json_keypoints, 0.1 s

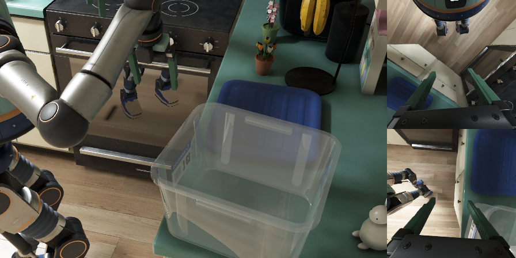R 351 -370 210, 19 17 -97, 68 -73 1, 80. L 346 -34 270, 0 0 -100, 0 100 0, 80. Camera -68 -1200 807, 42 66 -62, 85 -52 2
{"right": {"points": [328.6, -390.2, 326.6, 317.1, -333.6, 210.1, 385.3, -406.8, 210.8]}, "left": {"points": [346.4, -33.6, 389.9, 346.3, 16.4, 269.8, 346.4, -83.6, 269.9]}}

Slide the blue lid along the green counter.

{"right": {"points": [338.6, -375.2, 334.3, 337.5, -321.8, 215.8, 390.5, -406.5, 219.2]}, "left": {"points": [346.1, -33.4, 389.9, 346.0, 16.7, 269.9, 346.1, -83.3, 269.9]}}
